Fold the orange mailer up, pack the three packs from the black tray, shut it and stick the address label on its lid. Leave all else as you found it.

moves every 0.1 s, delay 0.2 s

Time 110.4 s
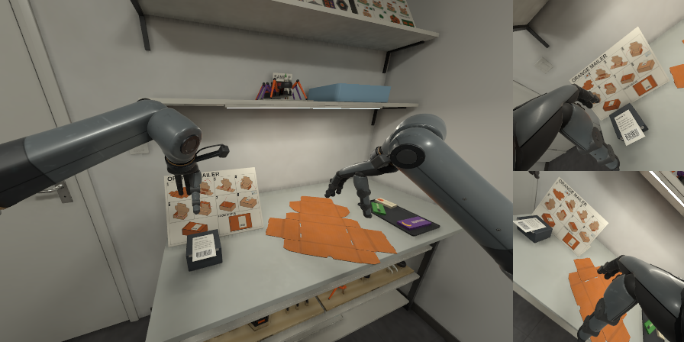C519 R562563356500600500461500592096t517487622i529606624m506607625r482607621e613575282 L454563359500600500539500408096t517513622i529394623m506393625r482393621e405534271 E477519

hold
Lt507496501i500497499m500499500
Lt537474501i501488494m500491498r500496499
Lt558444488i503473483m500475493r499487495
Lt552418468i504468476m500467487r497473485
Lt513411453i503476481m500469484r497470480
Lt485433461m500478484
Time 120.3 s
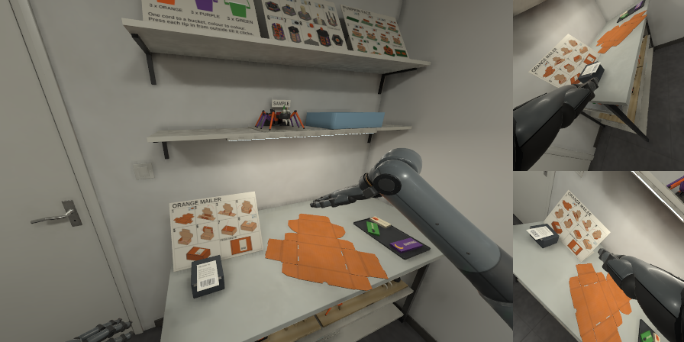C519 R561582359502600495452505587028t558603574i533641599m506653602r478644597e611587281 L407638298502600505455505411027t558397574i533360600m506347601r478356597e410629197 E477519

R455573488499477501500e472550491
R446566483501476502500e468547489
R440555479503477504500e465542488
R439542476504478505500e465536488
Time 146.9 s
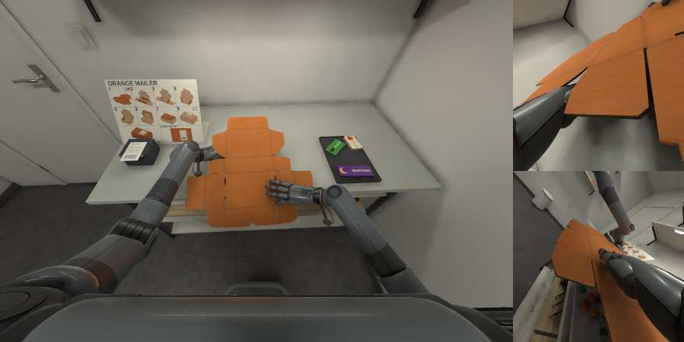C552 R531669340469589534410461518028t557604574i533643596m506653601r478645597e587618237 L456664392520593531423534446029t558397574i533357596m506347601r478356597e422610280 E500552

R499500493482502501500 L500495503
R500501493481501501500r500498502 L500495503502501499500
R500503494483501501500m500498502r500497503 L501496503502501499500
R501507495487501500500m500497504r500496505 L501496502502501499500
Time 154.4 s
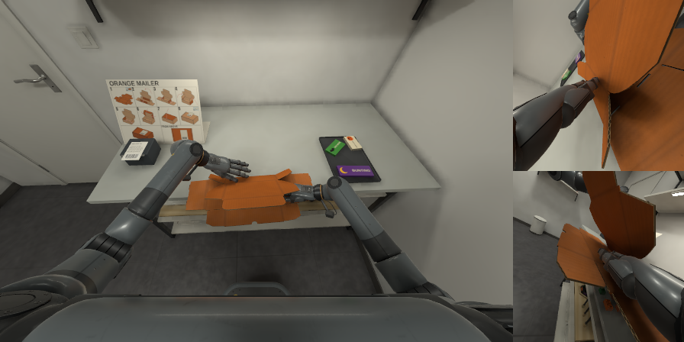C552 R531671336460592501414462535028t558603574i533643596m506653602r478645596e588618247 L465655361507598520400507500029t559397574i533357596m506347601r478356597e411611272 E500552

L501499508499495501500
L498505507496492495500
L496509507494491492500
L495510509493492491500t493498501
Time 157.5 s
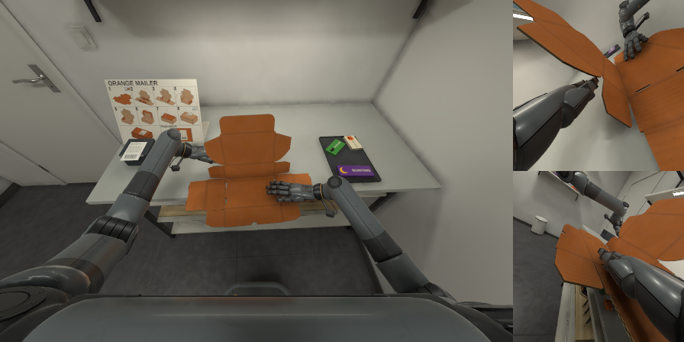C552 R530670335461592500414463535027t558603574i533643596m506651604r478644598e588617245 L451654376526596509409528470028t557397574i533357596m506347601r478356597e411606278 E500552

R502499497m500495504r503477516 L456483483497491506500
R502497497m500496503r502478514 L456484479496492506500
R503495498497499495500m500505495r502483511 L462486476496493506500
R503494499498498494500m500510491r501488508 L471488472496494505500
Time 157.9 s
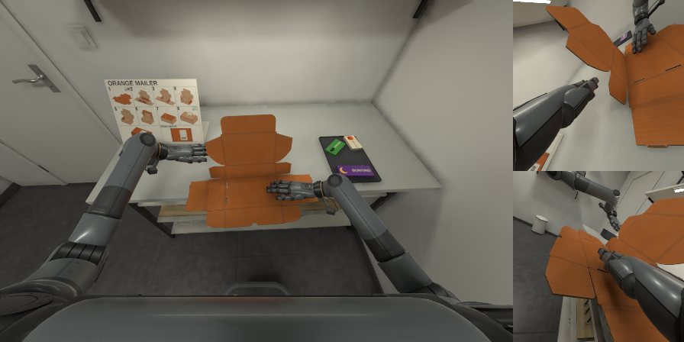C552 R530666335463593498413466536024t558603574i533643596m506644610r479636606e589617245 L431646368518598510416521451028t557397574i533357596m506347601r478356597e399606265 E500552

R503492501498497493500m500511490r501492505 L483492465497495504500
R504490502499496492500m500506494 L492496457498496502500e493503457
R504488503500496492500r501500500 L497498451498497501500e496504451
R503487503500497492500r499508495 L501499447498497501500
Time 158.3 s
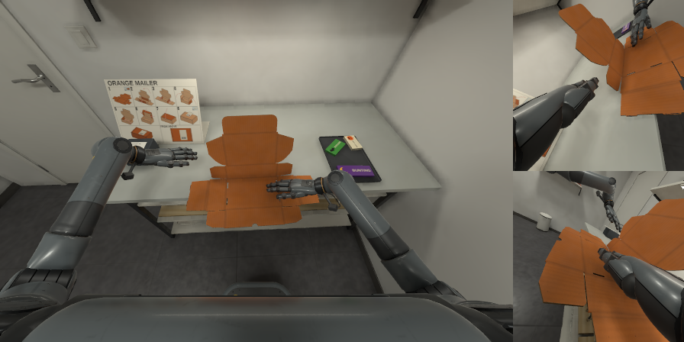C552 R531663334468595496411471535026t558603574i533643596m506649606r480625614e592615247 L416640356509599507420511441028t557397574i533357596m506347601r478356597e391605251 E500552

R502487503500496493500r498516488 L503500446499497501500
R502488503500496493500r498515488 L505501447499498501500
R502487504501497493500r499511490 L506508449501501498500
R501487504501496494500r499509491 L506517450503504494500
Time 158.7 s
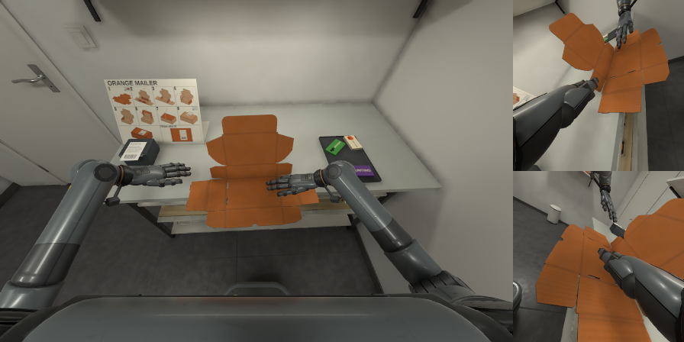C552 R533657336480598494406483529028t558603574i533643596m506653602r480630610e594612251 L415638331506600506423508436028t557397574i533357596m506347601r478356597e390605228 E500552

R501488503501496494500 L505526452504505493500
R501488503500497493500 L506532456505505493500
R501488504500497493500 L508536460505506492500e527499466
R500488504501496493500 L508539463505506492500e525501475
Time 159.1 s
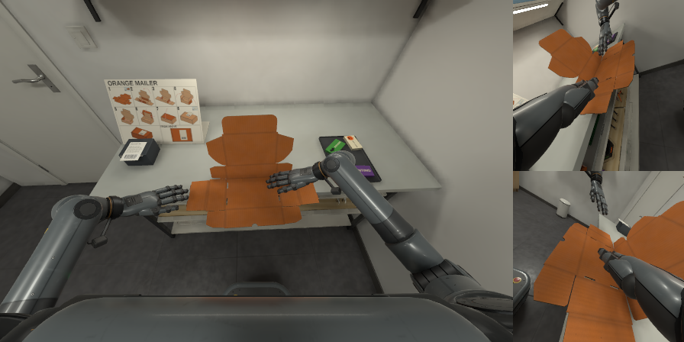C552 R534651337491599494403492524028t558603574i533643596m506653602r478643598e596609256 L417645309512599510422516440028t557397574i533357596m506347601r478356597e397603205 E500552

R500489504501496493500 L508543471505506491500e519505488
R500489504500496494500 L508547480506507489500e514511502
R499489504500496494500 L509548489507508488500e510517515
R499490504500497493500 L512548494507509487500
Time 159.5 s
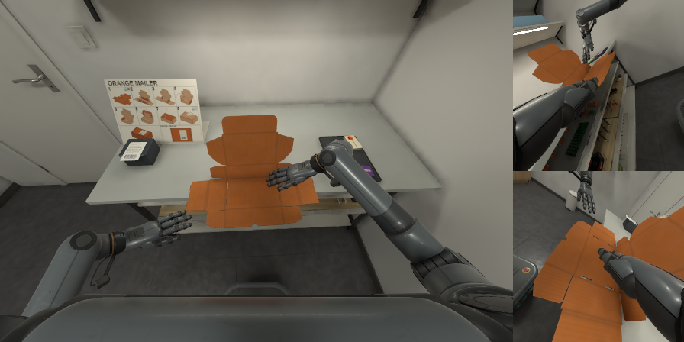C552 R535646339502600495402503518028t558603574i533643596m506653602r478644597e596607262 L421661294526595517420531449028t557397574i533357596m506347601r478356597e407604193 E500552

R500490504501497493500 L520537497505509488500
R500490504501496494500 L527521498504507491500
R499490503500496494500 L538510499503505494500
R499490503500497493500 L548506501502504496500
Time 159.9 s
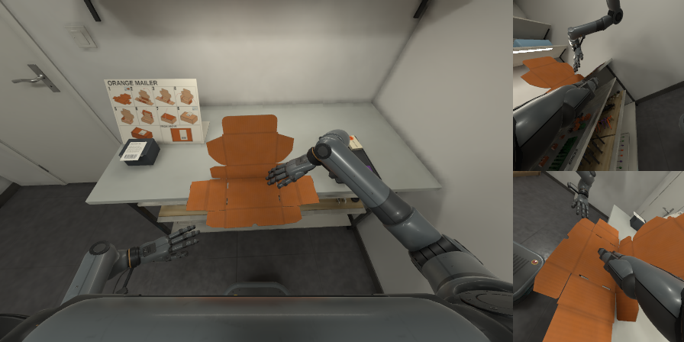C552 R535641340511599495402511514028t558603574i533643596m506653602r478644597e597604267 L426679291544587521422549462028t557397574i533357596m506347601r478356597e412612201 E500552

R499491504501497493500 L552503504501504498500
R499492504501496494500 L553501506501503498500
R498493504500496494500 L552499509
R497493504500497494500 L550497511
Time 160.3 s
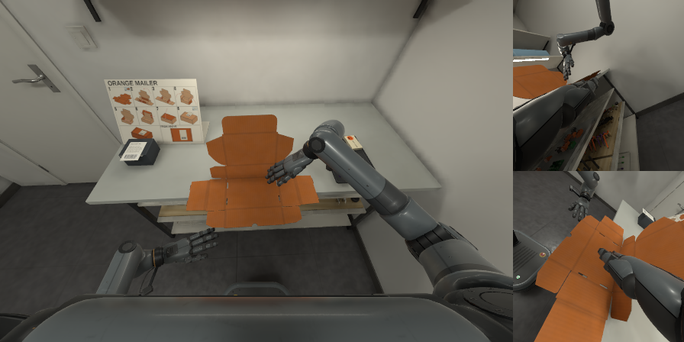C552 R535636342522597497403523508028t558603574i533643596m506653602r478644597e596601273 L448684291554582521424558471028t557397574i533357596m506347601r478356597e418615203 E500552

R498495503500498495500 L534497508
hold
L501499500
hold
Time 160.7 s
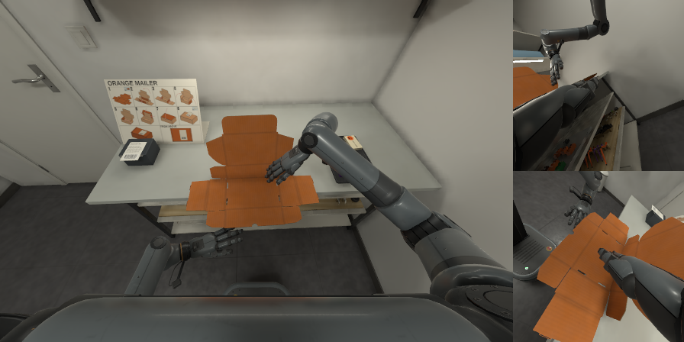C552 R534634344531595499405531503028t558603574i533643596m506653602r478644597e594598278 L468683295555581521424559472028t557397574i533357596m506347601r478356597e424618203 E500552

hold
hold
L499500499
L498499498
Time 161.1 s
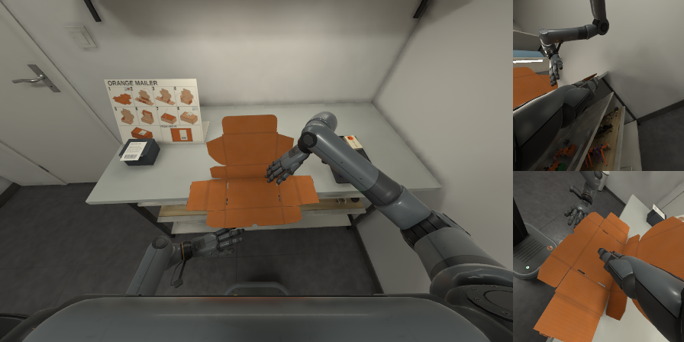C552 R534634344531595499405531503028t558603574i533643596m506653602r478644597e594598278 L468682295555581521424559472028t557397574i533357596m506347601r478356597e425618203 E500552

L498499498
hold
hold
hold
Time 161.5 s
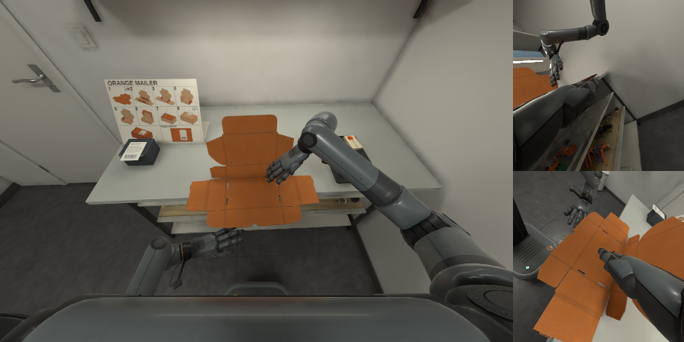C552 R534634344531595499405531503028t558603574i533643596m506653602r478644597e594598278 L468682294555581521424559472028t557397574i533357596m506347601r478356597e425617203 E500552

Rt507496501i500497504m500499501
Rt520476515i498487514m500490509r500496504
Rt519447533i497478519m500479516r501488512
Rt493420546i497472521m500466519r503472520
Rt449408537m500471513r503471518
Rt441432519i498485508m500478508r502476512
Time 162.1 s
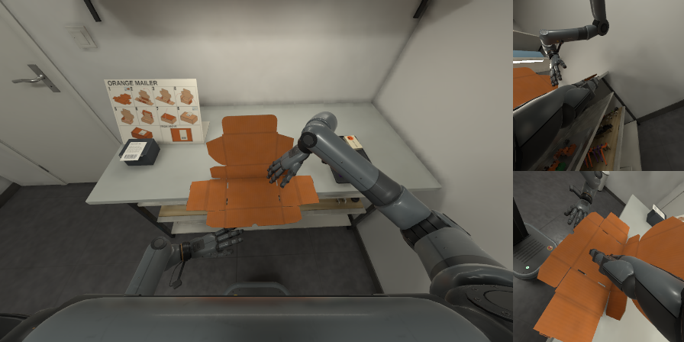C552 R534634344531595499405531503033t571592580i532636604m506647607r478642599e594598278 L468682294555581521424559472028t557397574i533357596m506347601r478356597e424617203 E500552

Rt460461503i499491504m500487503r501487505
Rt485483496
R499500500t492496498i499495502m500493500r501494501
R487500500501500502500t494500500
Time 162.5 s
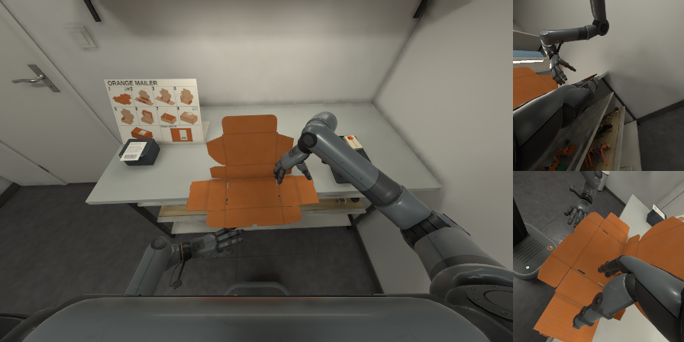C552 R534634344531595499405531503096t529498625i529609622m506613624r482611620e594598278 L468682294555581521424559472028t557397574i533357596m506347601r478356597e424617203 E500552

R471501500501500503500t495504501i500498500m500498500r500498500 L500500499500501500500
R465502501502500503500t498502501i500497501r500497500 L500499499
R466503502502500503500t500507502m500498501r500495500 L500499500
R470505501502500504500t500501500i500501500m500499500r500499500
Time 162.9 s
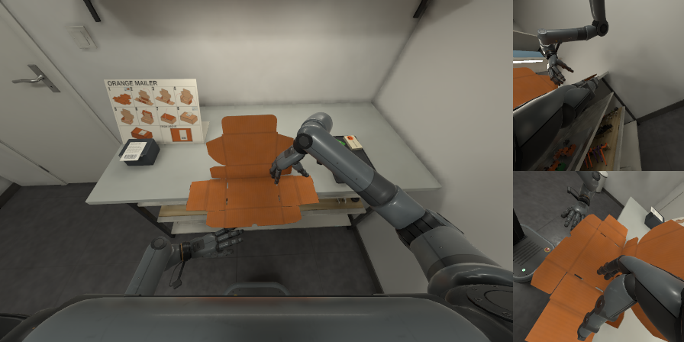C552 R528634344529596499404529503096t517490623i529603624m506605624r482604621e591599280 L467682294555581520424559472028t557397574i533357596m506347601r478356597e424617203 E500552

R473506500502500504500t500503500i500497500m500495500r500495500
R477507501502500504500t500503500r500495500 L501499499500501500500
R479509501501500504500t500505500i500495500m500494500
R483511500501500503500t500504500m500495500r500495500
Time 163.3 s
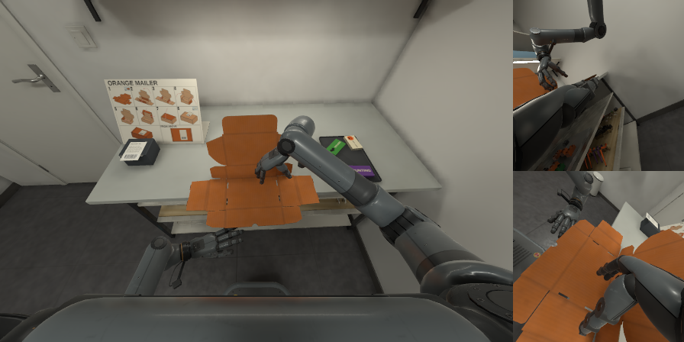C552 R514636345524597502403524504091t517494624i529601625m506603625r483601621e584602282 L468682294555581520424559472028t557397574i533357596m506347601r478356597e424617203 E500552

R486513500502500503500t500503500i500496500m500494500r500495500
R489515500502500504500t500504500m500495500r500495500 L500499500
R493516500502501504500t500504500i500496500m500495500r500495500
R496522500502501503500t500504500m500495500r500495500 L501499499500501500500
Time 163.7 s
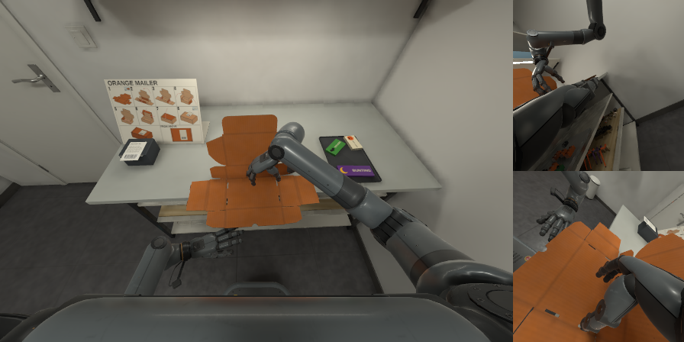C552 R506641345519598504402519505080t517499624i528595625m506596625r483593621e581604282 L468682294555581520424559473028t557397574i533357596m506347601r478356597e424617203 E500552

R498528500501500502500t500504500i500497500m500495500
R499525500t500504500i500497500m500496500
R500519500500500501500m500497500
R501512499i500497500
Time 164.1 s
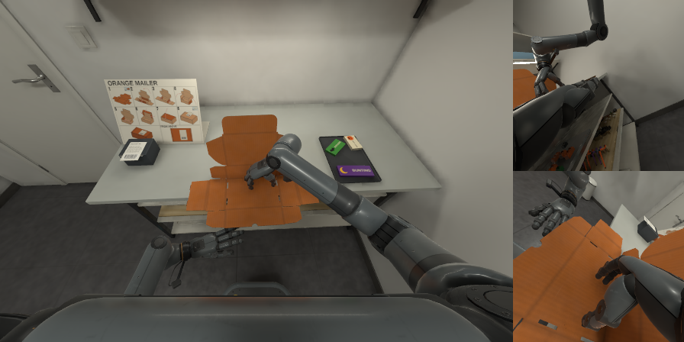C552 R504649345515599506401515506071t517503624i528592625m506591625r484588621e579607279 L468681293556581519424559474028t557397574i533357596m506347601r478356597e424617203 E500552

R503511500500500499500t500505500m500498500
R503511500t500511500i500496500m500496500 L500500502
Rt499499500i500499500m500501500
Rm500501500
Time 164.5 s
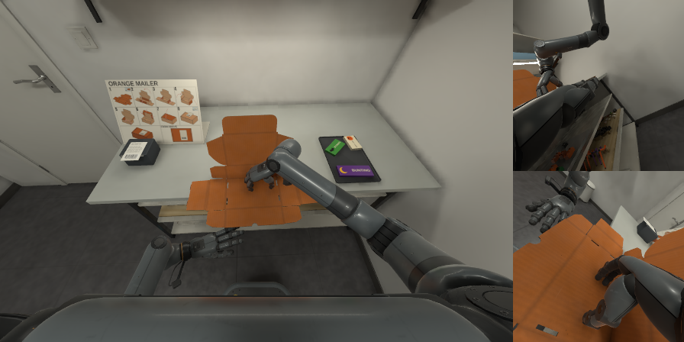C552 R502653346511599507401511506063t517507624i527587625m506587625r484587621e579608279 L468681294556581519424559474028t557397574i533357596m506347601r478356597e424617204 E500552

Ri500501500
hold
L500500502
Ri500500501
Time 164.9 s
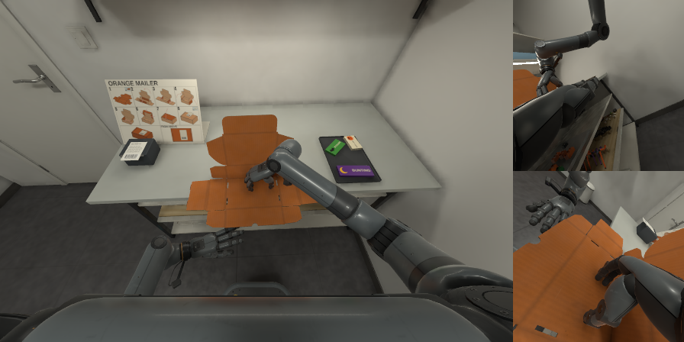C552 R502653346511599507401510505063t516507624i527587624m506587625r484587621e579608278 L468681294556581519424559474028t557397574i533357596m506347601r478356597e424617204 E500552

hold
hold
L500484501499499502500
L499467502498498504500
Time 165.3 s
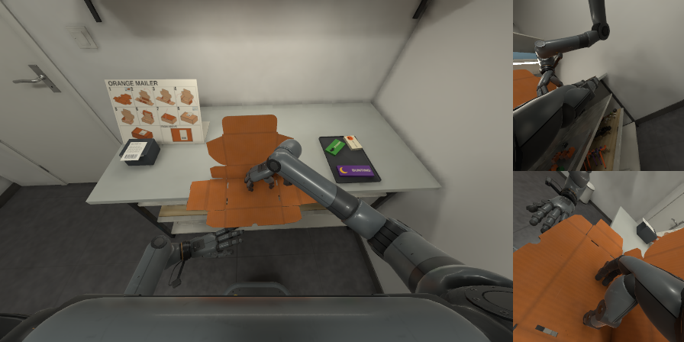C552 R502653346511599507401510505064t516506624i527587624m506587625r484587621e579608278 L468681294556581519424559474028t557397574i533357596m506347601r478356597e424617204 E500552

L498461507498497506500
L497461513497497509500
L496464519495497512500r500498497
L495469524494498515500
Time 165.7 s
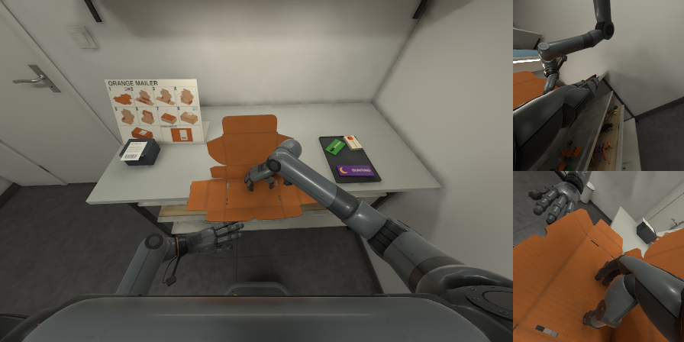C552 R503653346511599507401510505064t516506624i527587625m506587625r484587621e579608278 L467668295548586518420552469028t557397574i533357596m506347601r478358599e422614199 E500552

L494475529494498516500e489509526
L494482533494499516500e491512536
L494493536494499514500
L495504537495499511500r499495495
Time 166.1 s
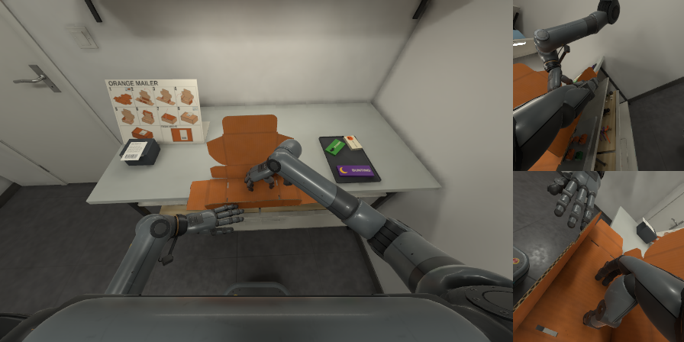C552 R503653346511599507401511506064t516506624i527587625m506587625r484587621e579608279 L464656305527596511412529464028t557397574i533357596m506347601r479360601e416615205 E500552

L496511528497499507500r500496496
L497514518r500497497
L498511510r500499499
hold
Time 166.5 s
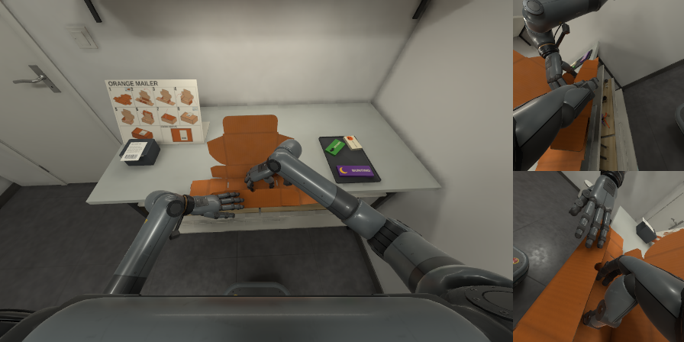C552 R503654347511599507401511506064t516506624i527587625m506587625r484587621e579608278 L462657316514599507408516463028t557397574i533357596m506347601r478353594e413620221 E500552

L500506505r500501501
Lr500501502
Lr500502503
R503510500 L500506506
R503510502 L500506508r500503504
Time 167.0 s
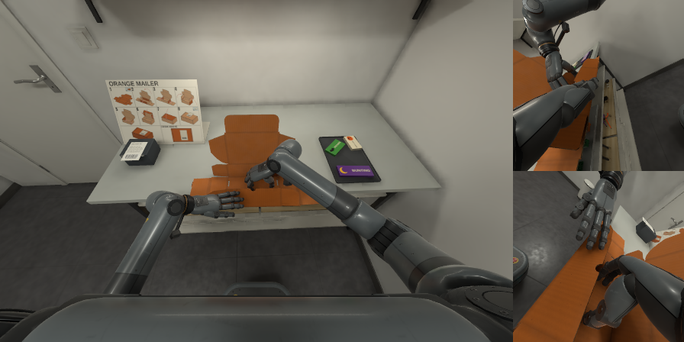C552 R503654347511599507401511506064t516506624i527586625m506587625r484587621e579608279 L462658318515598509408517464028t557397574i533357596m506347601r478352592e413620222 E500552

R503510503499498497500 L500506508r500503505
R503510504 L500506508r501504505
R503510504499498496500i500502501 L501506508r501505506
R504510504 L501507507
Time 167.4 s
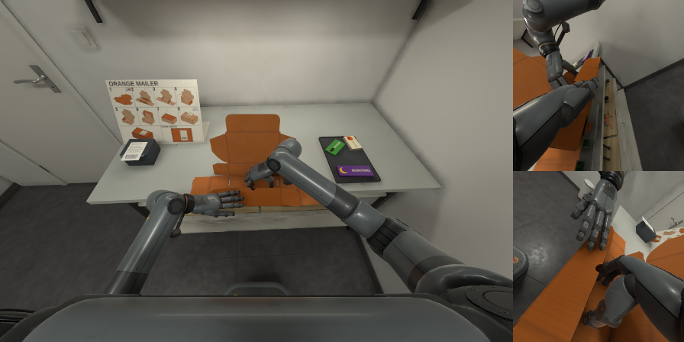C552 R503654348511599507401511506064t516506624i527586625m506587625r484587621e579608279 L462658319515598509408517464028t557397574i533357596m506347601r478352592e413620223 E500552

R504510505499499497500 L500508507495498503500r501505506
R504511505499499497500i500502500 L500509508r501504504
R503511504 Lr501505505
Ri500502500 L499509504r501504504
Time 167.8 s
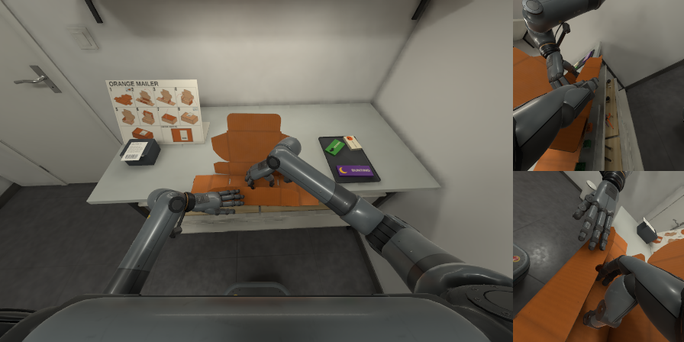C552 R503653349511599507401511504064t516506624i527586625m506587625r484587621e578607281 L462658321516598510409518463028t557397574i533357596m506347601r478354595e414620225 E500552

Ri500503500 Lr501505505
Lr501504503
L498508504r501505504
L497504505495502503500r500503501
Ri500503500 L495499506495504503500r500503502
